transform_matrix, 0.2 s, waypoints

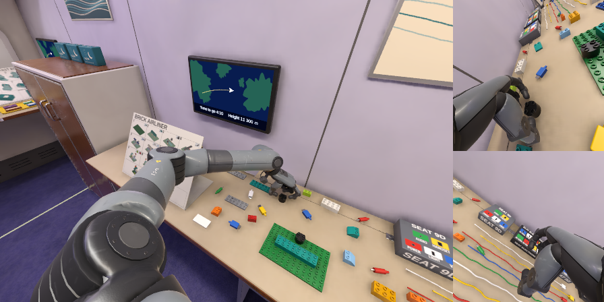R 594 -377 982, 0 0 -100, 98 17 0, 26, tips 17 17 107, 27 75 108, 6 44 75, -13 41 67. L 649 266 795, 0 0 -100, -64 77 0, 25, tips 18 -18 108, 27 -75 109, 6 -44 75, -13 -40 66. Base. Head 45 35. Camera 113 62 1393, 58 58 -57, 71 -71 0
right matrix: -0.174 0.985 -0.002 0.594 0.985 0.174 -0.003 -0.377 -0.003 -0.002 -1.000 0.982; gripper: 0.026; thumb: 0.017 0.017 0.107; index: 0.027 0.075 0.108; middle: 0.006 0.044 0.075; ring: -0.013 0.041 0.067
left matrix: -0.772 -0.635 0.000 0.649 -0.635 0.772 -0.004 0.266 0.003 -0.003 -1.000 0.795; gripper: 0.025; thumb: 0.018 -0.018 0.108; index: 0.027 -0.075 0.109; middle: 0.006 -0.044 0.075; ring: -0.013 -0.040 0.066
base: 0.000 0.000 0.000
head: 0.785 0.611

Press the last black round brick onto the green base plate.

right matrix: -0.174 0.985 -0.002 0.593 0.985 0.174 -0.003 -0.377 -0.003 -0.002 -1.000 0.982; thumb: 0.016 0.017 0.108; index: 0.027 0.076 0.108; middle: 0.006 0.044 0.074; ring: -0.013 0.041 0.066
left matrix: -0.772 -0.636 0.001 0.649 -0.636 0.772 -0.003 0.266 0.001 -0.003 -1.000 0.785; gripper: 0.018; thumb: 0.018 -0.022 0.107; index: 0.027 -0.070 0.109; middle: 0.006 -0.044 0.074
